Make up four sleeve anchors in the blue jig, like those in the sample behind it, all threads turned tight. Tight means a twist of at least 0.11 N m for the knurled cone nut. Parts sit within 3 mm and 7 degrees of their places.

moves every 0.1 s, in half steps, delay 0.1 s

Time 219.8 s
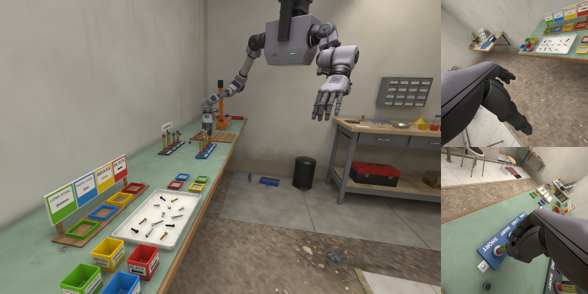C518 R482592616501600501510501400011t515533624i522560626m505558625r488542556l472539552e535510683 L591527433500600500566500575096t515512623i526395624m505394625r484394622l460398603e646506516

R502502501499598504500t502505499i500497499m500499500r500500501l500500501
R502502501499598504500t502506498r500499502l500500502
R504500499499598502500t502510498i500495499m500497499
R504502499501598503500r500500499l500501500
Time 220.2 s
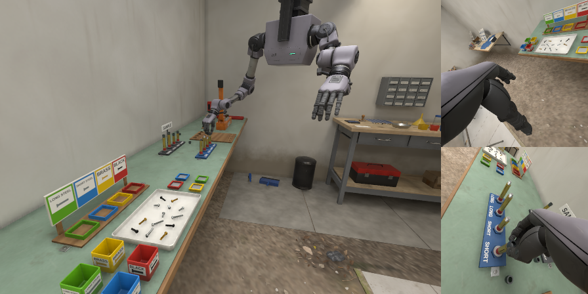C518 R482592616501600500432501427012t515533624i522561625m505559626r488542558l472540552e554514684 L591527433500600500566500575096t515512623i526395624m505394625r484394622l460398603e646506516

R504502499501602503500t501509498i499494498l500500499
R505502498501608503500t501506498i500495499m500498499
R503502499504614501500t501505499i500496499r500500501
R501502498504614501500t501504499m500499499r500500502l500500501
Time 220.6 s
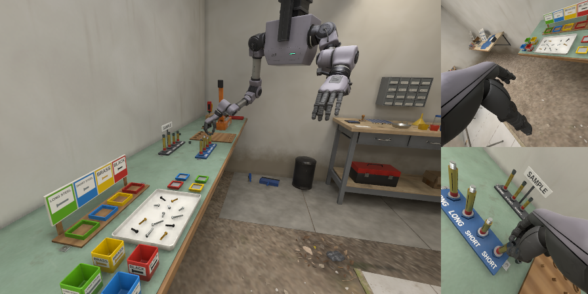C518 R483592616501600499400501496012t515533624i522561626m505559625r488542556l472540552e567520670 L591527433500600500566500575096t515512623i526395624m505394625r484394622l460398603e646506516

R501502498502616501500i500497499r500499503l500499502
R503502497502616501500t502504499r500499503l500499503
R503500497504618501500m500499500
R501500496503618499500t502505499i500496499
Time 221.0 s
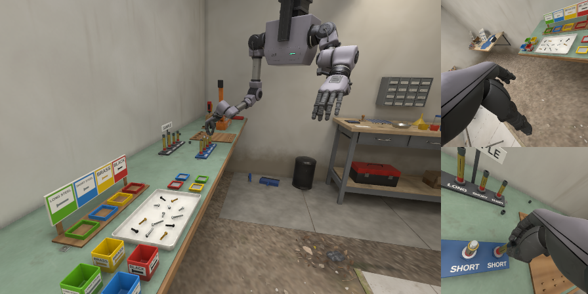C518 R483593616500600499431501572012t515532625i522560626m505559625r488541560l473539554e564524650 L591527433500600500566500575096t515512623i526395624m505394625r484394622l460398603e646506516

R499502497503618499500t501507499m500498500
R501500498503598499500t501506498m500498499r500500499l500500499
R503498499503556497500
Rt501504499i500497499
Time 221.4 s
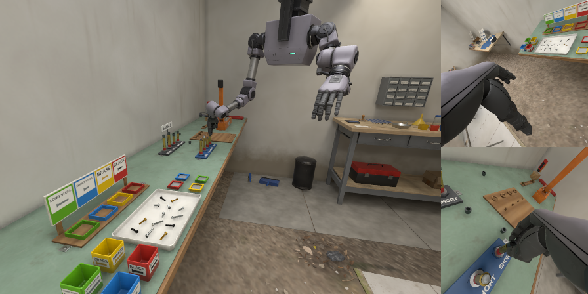C518 R483593615499600499500501600012t515533625i522560626m505559625r488541560l473539554e549523635 L591527433500600500566500575096t515512623i526395624m505394625r484394622l460398603e646506517

Ri500496499r500500501
Rt501507498
R498500499500498500500t501505499i500497500r500501500
R496500499500496500500t500501500i500499500m500499500r500500499
